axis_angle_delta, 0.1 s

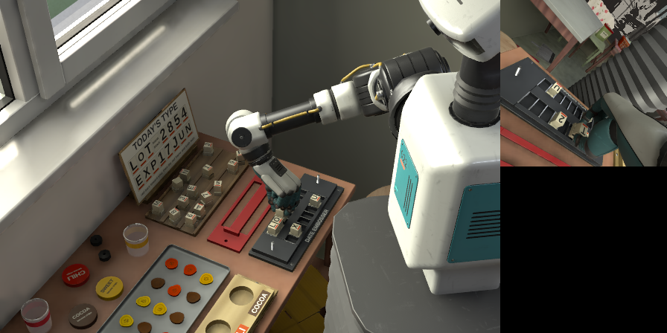R 180 -447 57, 7 14 -99, -82 57 2, 7, tips 15 30 124, 16 60 125, 6 45 63, -10 43 56, -22 42 51. Base. Camera 376 746 1275, -8 -74 -67, -99 11 -1

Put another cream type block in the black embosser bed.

position: -0.1 0.0 -0.6; gripper: 0.0; thumb: 0.1 1.3 -0.4; index: 0.2 -1.3 -0.4; middle: 0.0 0.0 0.0; ring: 0.0 0.0 0.0; little: 0.0 0.0 0.0
base: 0.0 0.0 0.0
